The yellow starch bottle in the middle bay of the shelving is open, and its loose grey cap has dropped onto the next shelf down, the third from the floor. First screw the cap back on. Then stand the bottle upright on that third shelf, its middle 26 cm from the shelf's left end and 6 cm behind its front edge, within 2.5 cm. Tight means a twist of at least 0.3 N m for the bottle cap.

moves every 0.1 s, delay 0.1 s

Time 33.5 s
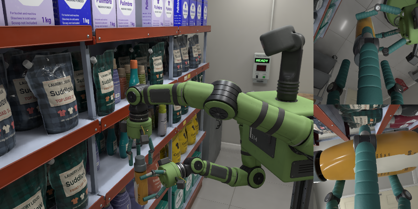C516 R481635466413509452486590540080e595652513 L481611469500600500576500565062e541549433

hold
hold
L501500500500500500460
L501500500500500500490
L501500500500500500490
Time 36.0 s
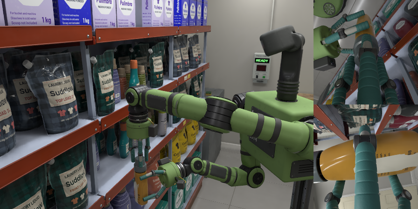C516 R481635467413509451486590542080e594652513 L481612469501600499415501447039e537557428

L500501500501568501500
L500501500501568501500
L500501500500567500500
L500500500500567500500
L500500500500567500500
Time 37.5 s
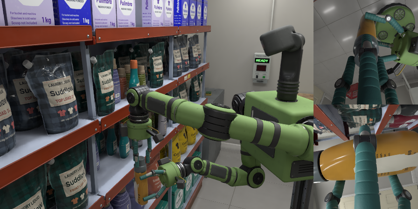C516 R481635467413509451487590541080e595652513 L481612469500600500532500595039e536561425

hold
hold
hold
L500500500500488500500
L501500500500466500500
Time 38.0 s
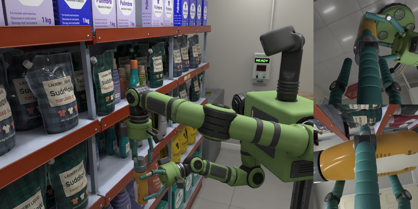C516 R481635467413509451487590541080e595652513 L481612469500600500532500595054e536561425

L500500500500446500500
L501500500500436500500
L500500500500434500500e501494503
L500500500500433500500
L500499500500433500500
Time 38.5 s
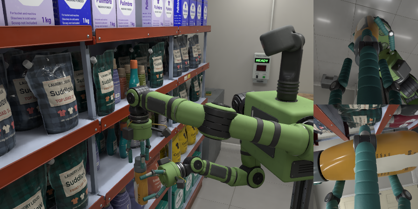C516 R481635467413509451487590541080e595652513 L481612469500600500460500592054e536561426

L501500500500433500500
L500500500500433500500
L500500500500433500500
L500499500500445500500
L500499500500467500500
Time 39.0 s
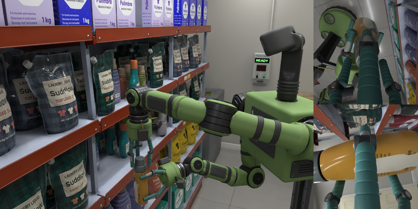C516 R481635467413509451487590541080e595652513 L481612469500600499401500514054e536559427

hold
hold
hold
L501500500500500500460
L501500500500500500460
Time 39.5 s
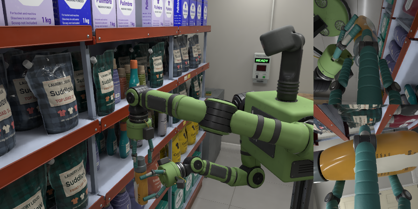C516 R481635467413509451487590541080e595652513 L481612469500600499401500485054e537558427

L500500500500500500460
L500500500500500500490
L500500500500504500490
L500500500500523500490
L501501500500544500500
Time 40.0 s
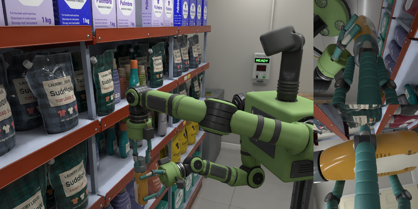C516 R481635467413509451487590541080e595652513 L481612469500600500401500486039e537558427

L501501499500559500500
L501501499500564500500
L500500499500566500500
L500500500500566500500
L500501500500566500500
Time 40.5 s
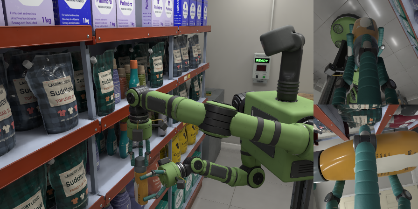C516 R481635466413509451486590541080e595652513 L481612469500600500422500562039e536560426

L500501500499565500500
L500501500499559501500
L500500500499550501500
R500500500500500500500 L500501499500539501500
L500501499500531501500
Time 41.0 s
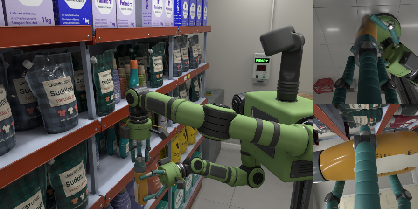C516 R481635467413509451486590541080e595652513 L481612469500600500502499600039e536562426

L500501499499520501500
R501499500
hold
hold
hold
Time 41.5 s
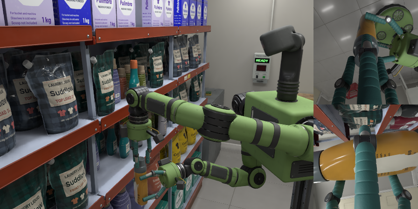C516 R481635466412509452487590541080e595652512 L481612469500600501529499596039e536562426

L500500499499502501540
L500500499499502501540
L500500500500501500540
L500500501500500500537
L501500501500500500500
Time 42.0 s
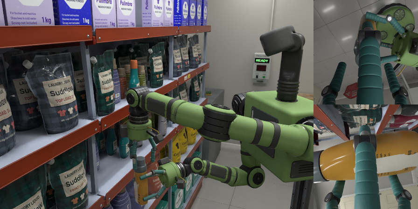C516 R481635467413509451486590541080e595652513 L481612469500600500530500595081e536562425

hold
R500501500
R500510500500502500500e502500504
R500520501500503500500e505501508
R499530508500504500500e507501511
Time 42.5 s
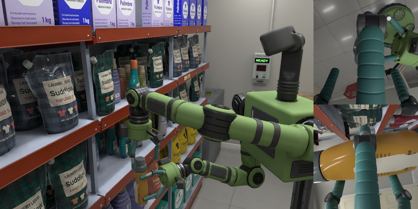C516 R481636467413509452487590541080e595652514 L481612469500600500530500595102e536562425

R498531517500506500500e509501511
R496524531500510500500e513499504
R496514543500514500500
R495504555500516500500
R494501563500517500500
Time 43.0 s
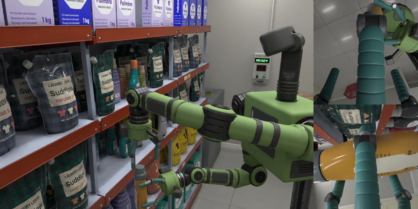C516 R480647476408509462491590542080e599652517 L481612469500600500530500595102e536562425

R493500567500516500500
R493501568500516500500e505499506
R493501568500516500500e502500505
R493500568500517500500e500500502
R494501567500517500500e497500498
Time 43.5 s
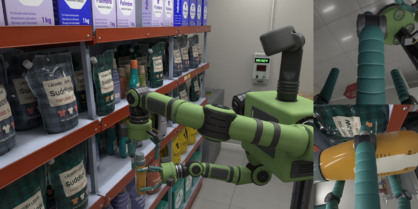C516 R478648505401509485502590543080e603651518 L481612469500600500530500595102e536562425

R494500567500517500500
R494501567500517500500
R493500567500517500500
R490501566500517500500
R485502564500517500500
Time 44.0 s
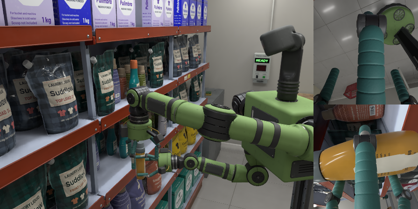C516 R475648535401509511513591540080e600652517 L481612469500600500530500595102e536562425

R475505559500514500500
R467506554500510500500
R460507547501507500500
R458506542500505500500
R460506535500505500500
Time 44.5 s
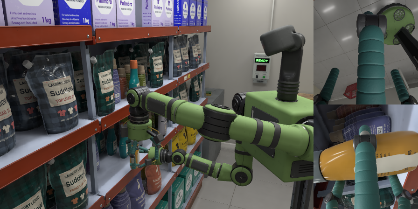C516 R465650561405509529520590538080e584653521 L481612469500600500530500595102e536562425

R465506530500504500500
R473510521500503500500
R481513514500502500500
R490514507
R496512503
